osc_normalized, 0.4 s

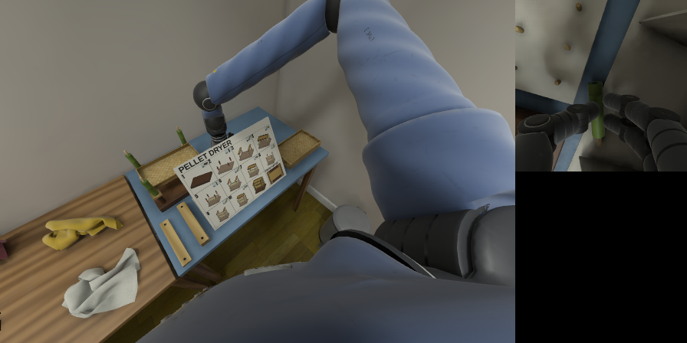R 652 -62 831, -9 -2 -100, -75 -65 9, 3, tips 0 -13 176, 15 11 178, -15 14 178. Base. Camera 127 -31 1479, 57 -20 -80, -33 -94 0

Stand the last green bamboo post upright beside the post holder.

[-0.004, 0.003, 0.001, -0.008, -0.012, 0.013, 0.93, 0.000, -0.040, 0.000, 0.000, 0.045, -0.002, 0.000, 0.034, 0.001, 0.001, 0.000, -0.002]
